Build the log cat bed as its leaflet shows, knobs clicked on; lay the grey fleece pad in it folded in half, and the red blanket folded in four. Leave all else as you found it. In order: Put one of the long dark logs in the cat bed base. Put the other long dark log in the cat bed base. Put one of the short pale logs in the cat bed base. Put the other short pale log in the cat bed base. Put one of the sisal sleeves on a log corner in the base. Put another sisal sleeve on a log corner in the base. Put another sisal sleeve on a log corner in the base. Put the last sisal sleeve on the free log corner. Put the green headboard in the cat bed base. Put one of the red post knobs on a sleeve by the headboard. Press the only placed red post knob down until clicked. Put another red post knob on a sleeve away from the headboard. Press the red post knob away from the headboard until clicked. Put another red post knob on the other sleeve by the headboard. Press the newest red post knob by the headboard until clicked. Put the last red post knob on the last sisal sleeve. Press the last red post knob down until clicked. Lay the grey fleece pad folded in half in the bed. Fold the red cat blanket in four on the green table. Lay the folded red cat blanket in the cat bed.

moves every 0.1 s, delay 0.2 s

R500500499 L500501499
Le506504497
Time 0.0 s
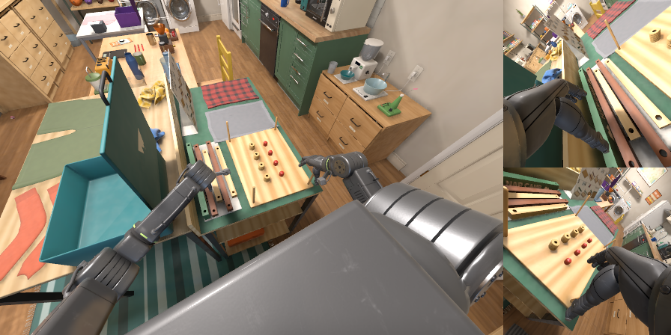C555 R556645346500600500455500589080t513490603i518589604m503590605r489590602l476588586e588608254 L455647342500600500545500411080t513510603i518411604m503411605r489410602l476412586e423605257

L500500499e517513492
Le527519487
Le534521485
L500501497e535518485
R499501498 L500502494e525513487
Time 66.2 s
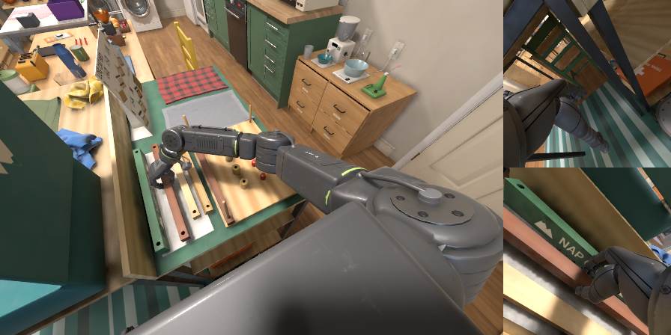C555 R424635332497600498411496455020t513523604i520555605m507555605r492535548l482534543e514584323 L417674218500600500545500411080t513510603i518411604m503410605r489410602l476412586e413573153

R501474500e504484510
R501471500
R501465499
R501459499500501500500
R502451500
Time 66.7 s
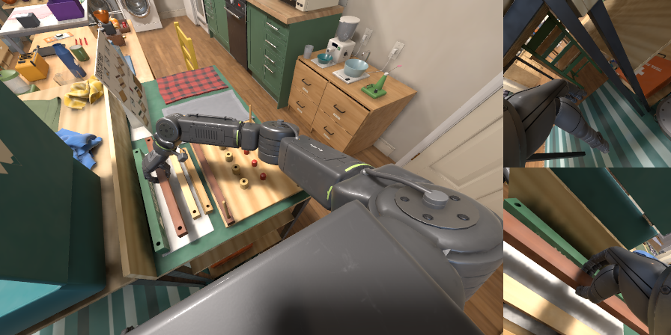C555 R424624332497600498411496455020t513523604i521555605m507556605r492535547l482535543e516579327 L417674218500600500545500411080t513510603i518411604m503410605r489410602l476412586e413573153

R504447501
R512444504
R522446508t506534483m497483492r499501499e518473515
R537459515e532479516
R549473520e543480517
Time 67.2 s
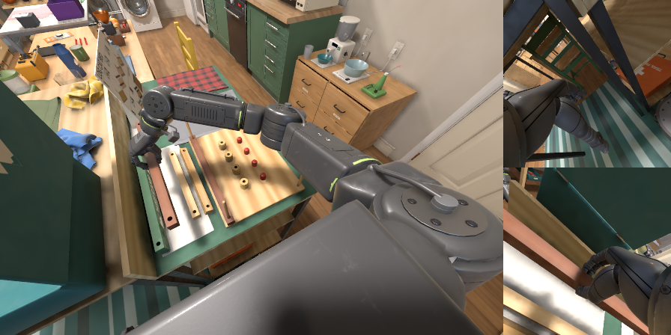C555 R426603333496600498411496455020t513523604i521555605m507556605r492535547l482535543e518571331 L417674218500600500545500411080t513510603i518411604m503410605r489410602l476412586e413573153

R558488524e551484515
R561496525i497481493m501485493e555491510
R562500526e555496505
R562501525e553495502
R562501526e553489500
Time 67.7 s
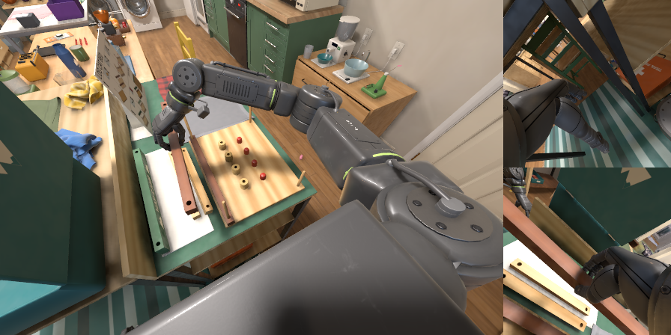C555 R446594341496600499411496456020t515523604i520556605m505555605r491536547l482535543e536564337 L417674218500600500545500411080t513510603i518411604m503410605r489410602l476412586e413573152

R562502525t502534484e551488497
R562503526500501500500e549490494
R561504527e545490492
R561506527e542488491
R560507528e537490490
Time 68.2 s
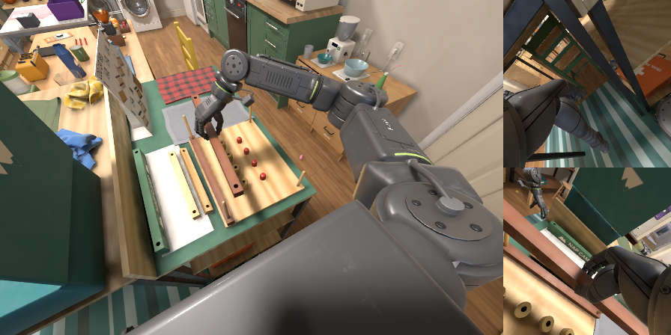C555 R472594352496600499410496456020t515523604i521555605m507555605r491536547l482535543e559562336 L417674218500600500545500411080t513510603i518411604m503410605r489410602l476412586e413573152

R559510528e533493489
R558511528e528491490
R555512527e524489491
R552511525e520489492
R546510523e515489494
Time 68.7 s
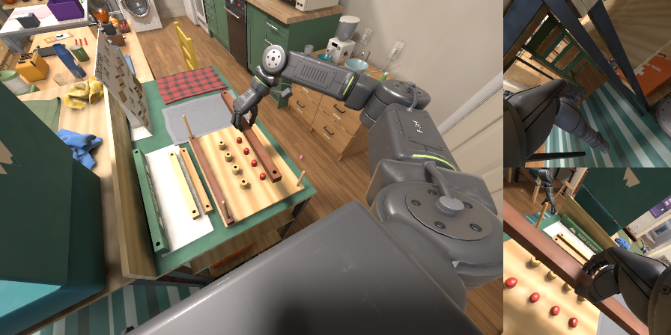C555 R497597364496600498410495456020t515523604i521555605m507555605r491536547l482535543e575559331 L417674218500600500545500411080t513510603i518411604m503410605r489410602l476412586e412573152

R541509520
R535508517
R529509514e505494498
R522510510500501499500
R516512507
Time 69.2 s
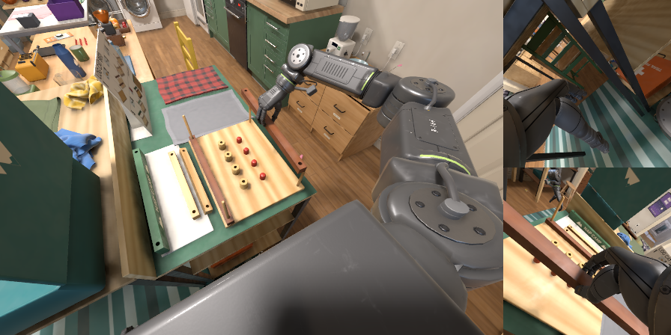C555 R516601373496600498410495456020t515523604i521555605m507555605r491536547l482535543e582555328 L417674218500600500545500411080t513510603i518411604m503410605r489410602l476412586e412573152

R510515504
R505517502t502534483i497482493
R502517500
R501516499
R501514499
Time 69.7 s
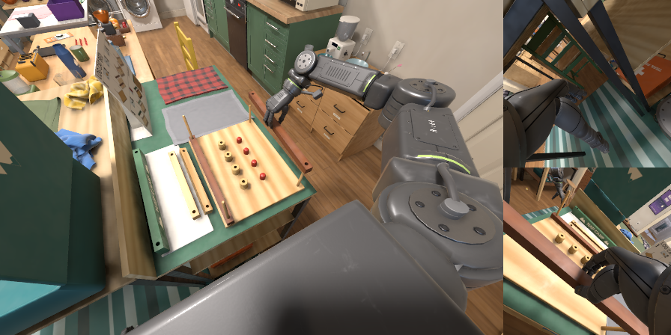C555 R521607376496600498410496457020t514523604i521555605m507555605r491536547l482535543e582556328 L417674218500600500545500411080t513510603i518411604m503410605r489410602l476412586e412573152

R500511499
R500507499
R500504499
hold
hold
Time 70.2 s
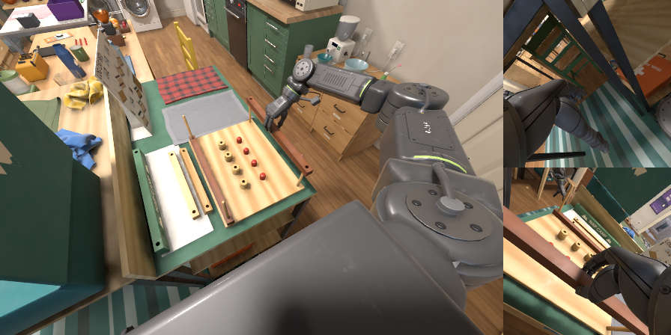C555 R521612376496600498410496457020t513523604i521555605m507556605r491536547l482535543e582558328 L417674218500600500545500411080t513510603i518411604m503410605r489410602l476412586e412573152

hold
hold
hold
R499500498
hold
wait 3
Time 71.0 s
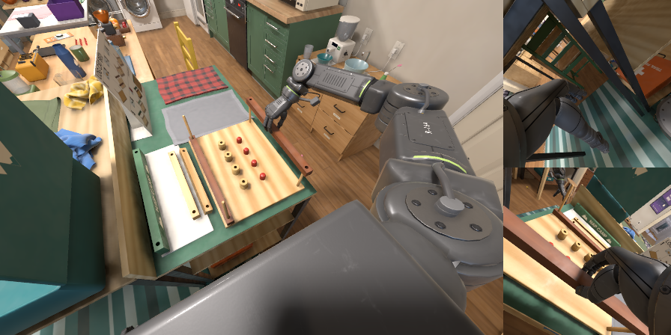C555 R521612375496600498410496457020t513523604i521555605m507556605r491536547l482535543e581558328 L417674218500600500545500411080t513510603i518411604m503410605r489410602l476412586e412573152

hold
R500501500
R500501501500499500500
R500502501
hold
R499502500
R499502500
R500504500
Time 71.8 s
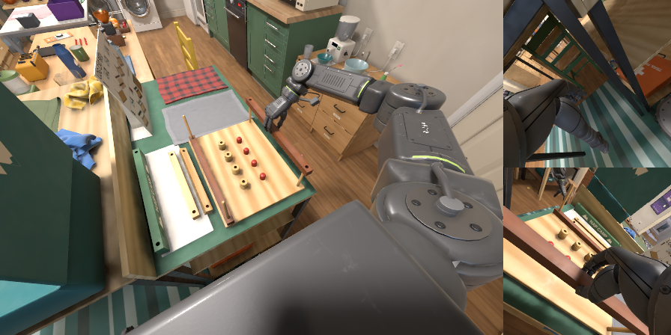C555 R521613376496600498410496456020t513523604i521555605m507556605r491536547l482535543e581558328 L417674218500600500545500411080t513510603i518411604m503410605r489410602l476412586e412573152

R500505499
R500506499
R500506499
R501506499t504534484m498483493
R501506499
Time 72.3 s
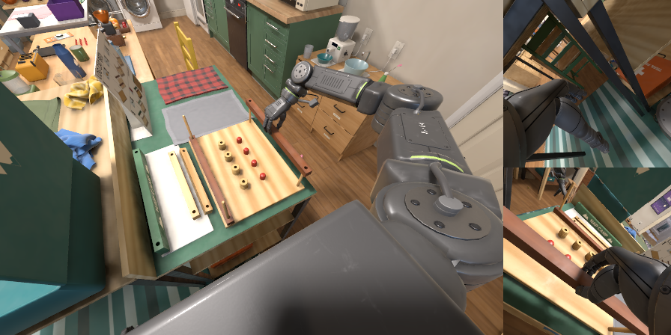C555 R521615376496600498410496456020t513523604i521555605m507556605r491536547l482535543e580559329 L417674218500600500545500411080t513510603i518411604m503410605r489410602l476412586e412573152

R500506499
R500505499
R500505499
hold
hold
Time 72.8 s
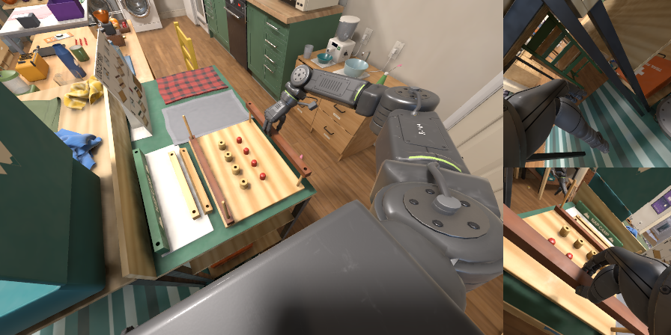C555 R521617376497600498410496456020t513523604i521555605m507556605r491536547l482535543e580560329 L417674218500600500545500411080t513510603i518411604m503410605r489410602l476412586e412573152

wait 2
R500502499
R500504500
R500506499
R501507499
R501507499
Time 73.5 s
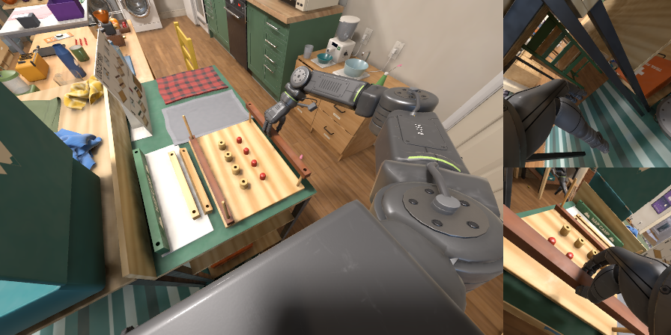C555 R521618376497600498410496456020t513523604i521555605m507556605r491536547l482535543e579561329 L417674218500600500545500411080t513510603i518411604m503410605r489410602l476412586e412573152

R500507499t505534484i497482494m498482492
R500507499
R500508499
R500507499
R500507499
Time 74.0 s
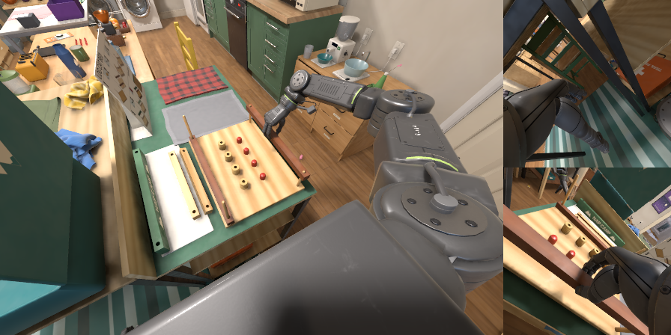C555 R521621376497600498410496456020t513523604i521555605m507556605r491536547l482535543e579562329 L417674218500600500545500411080t513510603i518411604m503410605r489410602l476412586e412573152

R501507499
R501508499e498498502
R501508499
R501507499
R500507499
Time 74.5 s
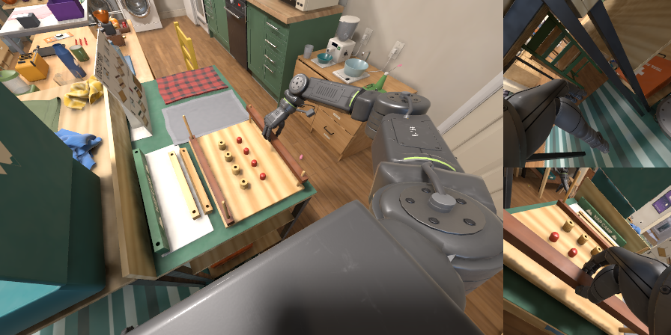C555 R521624376496600498410496456020t513523604i520555606m507556605r491536547l482535543e578563329 L417674218500600500545500411080t513510603i518411604m503410605r489410602l476412586e412573152

R500508499
R501509499
R501510499
R501499499
hold
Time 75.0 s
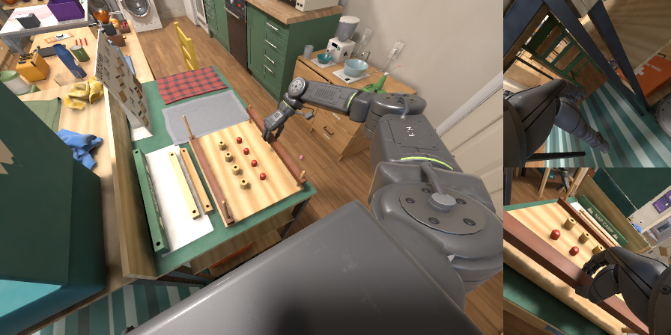C555 R521627376496600498410496456020t513523604i520555606m507556605r491536547l482535543e577564330 L417674218500600500545500411080t513510603i518411604m503410605r489410602l476412586e412573153

hold
hold
hold
hold
hold
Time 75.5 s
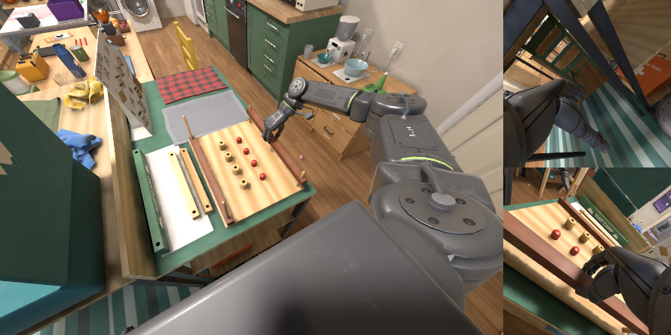C555 R521627376496600498410496456020t513523604i520555606m507556605r491536547l482535543e577564329 L417674218500600500545500411080t513510603i518411604m503410605r489410602l476412586e412573152

R500501499499500499500
R500502499
R500503499498500499500
R500503499
R500503499
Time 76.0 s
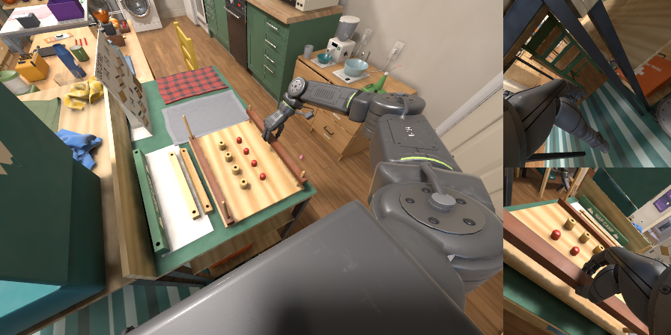C555 R521627376497600497410496456020t513523604i520555606m507556605r491536547l482535543e577564329 L417674218500600500545500411080t513510603i518411604m503410605r489410602l476412586e412573152

R500504499499500499500
R501505499
R501506499
R501506499
R500506499
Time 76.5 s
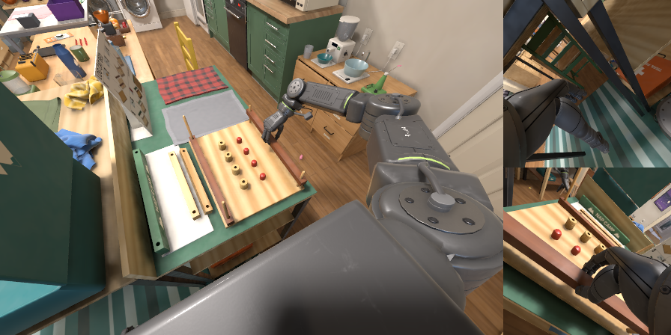C555 R521629376498600495410496456020t513523604i520555606m507556605r491536547l482535543e575565330 L417674218500600500545500411080t513510603i518411604m503410605r489410602l476412586e412573152

R500506499
R500506499
R501506499t506534483m497482491
R501506499
R501506499
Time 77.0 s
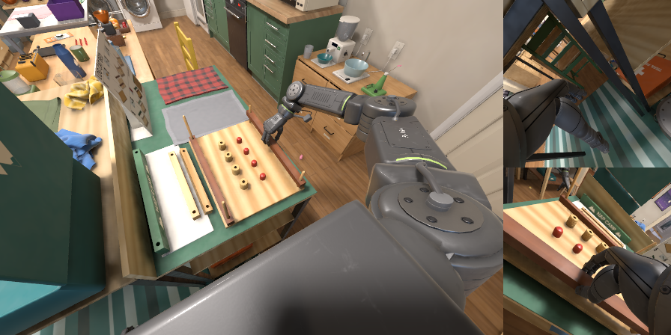C555 R521631376498600495410496456020t513523604i520555606m507556605r491536547l482535543e574566330 L417674218500600500545500411080t513510603i518411604m503410605r489410602l476412586e412573152

R500506499m500483492
R500506500
R501507500
R501507499
R501508499
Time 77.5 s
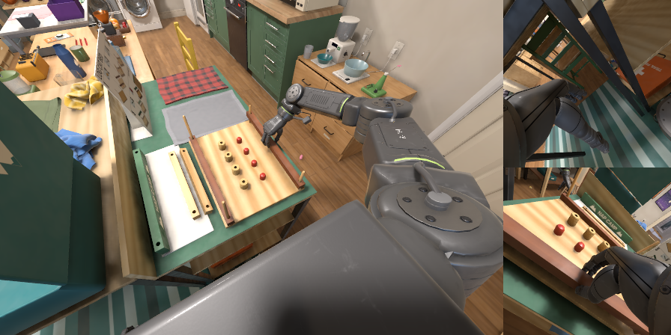C555 R521633376498600495410496456020t513523604i520555606m506555605r491536547l482535543e574567330 L417674218500600500545500411080t513510603i518411604m503410605r489410602l476412586e412573153

R501508499
R501508499
R501508499
R501508499
R501507499
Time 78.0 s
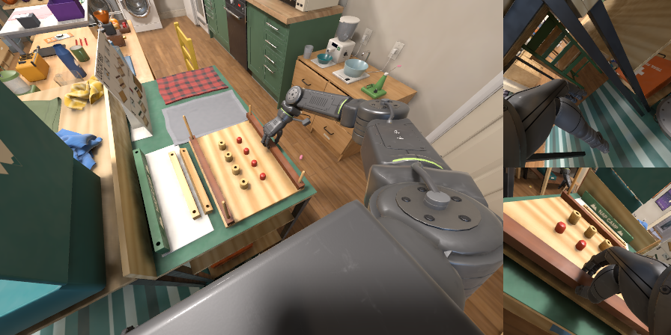C555 R521635376498600495410496456020t513523604i520555606m506555605r491536547l482535543e573568330 L417674218500600500545500411080t513510603i518411604m503410605r489410602l476412586e412573153

R501507499
R501505499
R500505499
R500505499
hold
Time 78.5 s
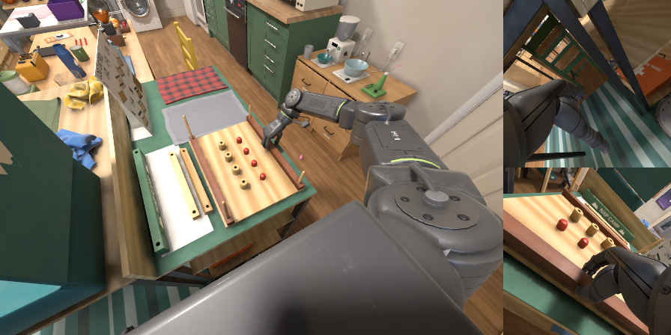C555 R521638376498600495410496456020t514523604i520555606m506555605r491536547l482535543e572569330 L417674218500600500545500411080t513510603i518411604m503410605r489410602l476412586e412573152

hold
R501502499
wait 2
R500500500
hold
Rt505534484
hold
R501501499t503522493i498489497m498489496
Rt500504499i500498499m500498499
Rt500499500i500501500m500501500
Rt501499500i500502500m501501500
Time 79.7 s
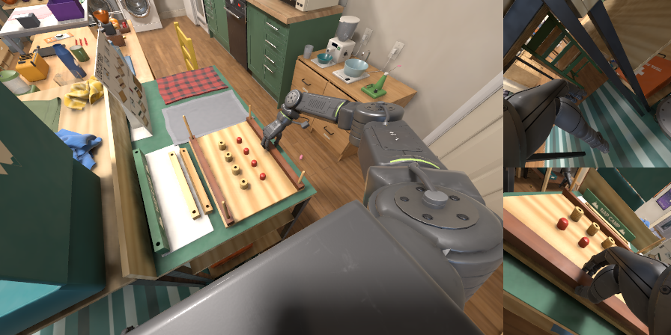C555 R521639376498600495410496456020t513522604i520556606m505556605r491536547l482535543e571570330 L417674218500600500545500411080t513510603i518411604m503410605r489410602l476412586e412573153

Rt501499500i500502500m500502500
Rt501498500i500502500m500502500
Rt500495500i500504500m500506500r500499502l500500501
Rt499496500m500504500r500499503l501498503
Rt499498500m499502500r500498506l500498504
Rm499499500r500500504l500499502
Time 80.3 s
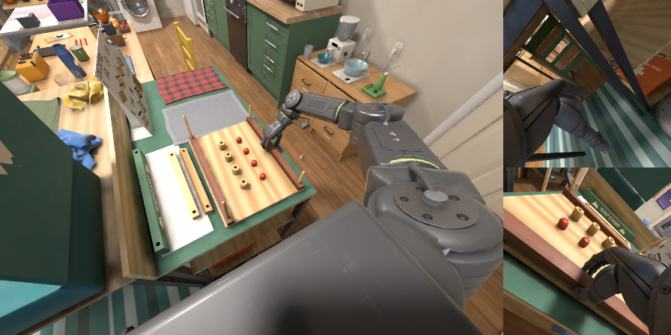C555 R521639376498600495410496456028t514519604i520560606m506560605r491536547l482535543e572570330 L417674218500600500545500411080t513510603i518411604m503410605r489410602l476412586e412573153

Rr500500502l500500501
Rr500500502l501500501
hold
Rl500500501
R500499500r500500502l500500501
R500496500l500500501
R500490499l501500501
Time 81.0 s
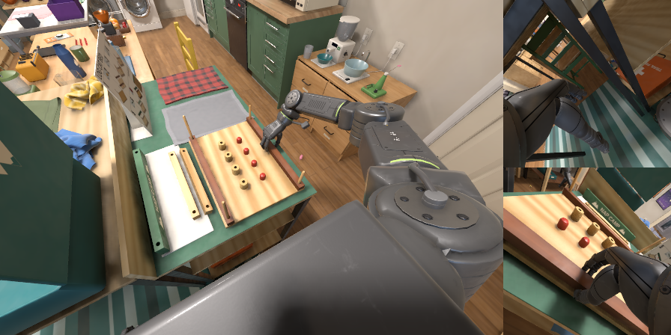C555 R521639376498600495410496456032t513517604i520562606m505561605r491534554l482533548e572570330 L417674218500600500545500411080t513510603i518411604m503410605r489410602l476412586e412573153

R501483499l501500501
R500477499l500500501
R500473499l500500501
R497472498
R493474496
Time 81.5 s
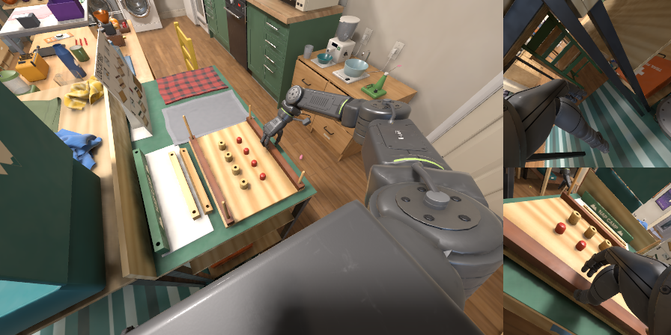C555 R521634376498600495410497456032t513517604i520562606m505561605r491534555l482533549e574568330 L417674218500600500545500411080t513510603i518411604m503410605r489410602l476412586e412573152

R485477493
R475484488
R465490483500499501500e496494503
R454495478e490496505
R447498475e485497507
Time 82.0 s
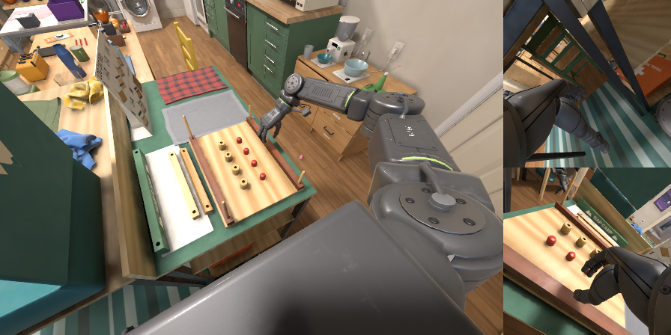C555 R516623374499600495410497456032t513517604i520562606m505561605r491534555l482533550e576564330 L417674218500600500545500411080t513510603i518411604m503410605r489410602l476412586e412573153

R443500473501499501500
R442501472
R441501471
R440500471
R440500472e464501509
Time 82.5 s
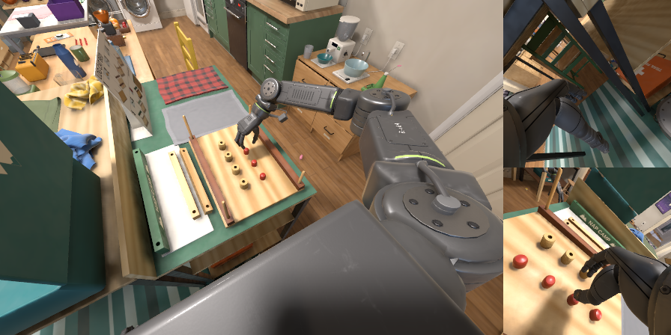C555 R494622365498600496411496455032t513517604i520562606m505561605r491534555l482533550e569563333 L417674218500600500545500411080t513510603i518411604m503410605r489410602l476412586e412573153

R441500472501499501500e462499508
R441500472e461499506
R441501471e459500504
R441500471501500501500e455500503
R442500472e454500500
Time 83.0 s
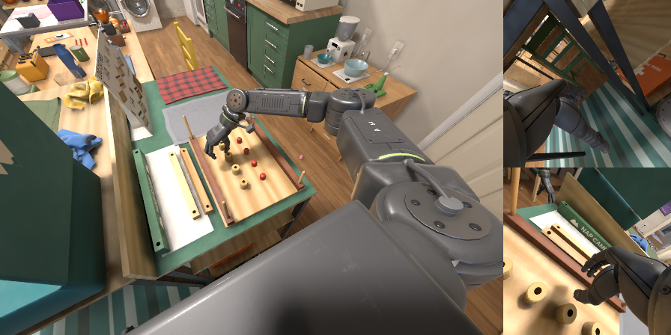C555 R469622353498600497411497454032t513517604i520562606m505561605r491534555l482533550e554565336 L417674218500600500545500411080t513510603i518411604m503410605r489410602l476412586e413574153

R446501474501499501500e455499498
R452502477
R461505481
R470509485
R480514489
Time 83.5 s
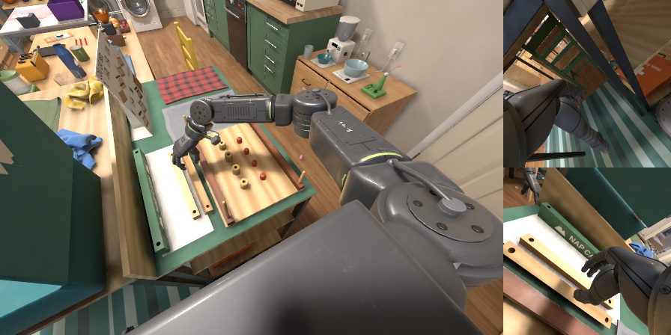C555 R444622342497600497412497453032t513517604i520562606m505561605r491534555l482533550e535566337 L417674218500600500545500411080t513510603i518411604m503410605r489410602l476412586e413573153

R488517493
R494520497
R498521499
R500522499501500501500
R501522499
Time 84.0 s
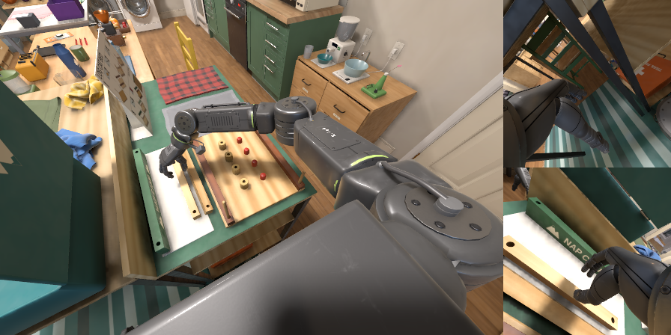C555 R435627338497600498412496453032t513517604i520562606m505561605r491534555l482533550e525569334 L417674218500600500545500411080t513510603i518411604m503410605r489410602l476412586e413573153

R501519500
R501515500
hold
hold
hold
